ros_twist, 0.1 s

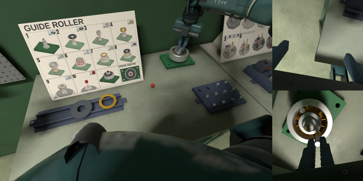R 567 -400 110, 0 0 -100, -75 -66 0, 11. L 299 353 146, 0 0 -100, 0 -100 0, 110. Base. Head -17 52. Camera 101 -22 466, 59 -18 -78, -29 -96 0

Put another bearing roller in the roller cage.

right_twist: {linear: {x: 0.002, y: 0.002, z: -0.002}, angular: {x: 0.10, y: -0.01, z: 0.00}}
right_gripper: {position: 0.008}
left_twist: {linear: {x: 0.000, y: 0.000, z: 0.000}, angular: {x: 0.00, y: 0.00, z: 0.00}}
left_gripper: {position: 0.110}
cmd_vel: {linear: {x: 0.000, y: 0.000}, angular: {z: 0.00}}
head: {pan: 0.00, tilt: 0.00}
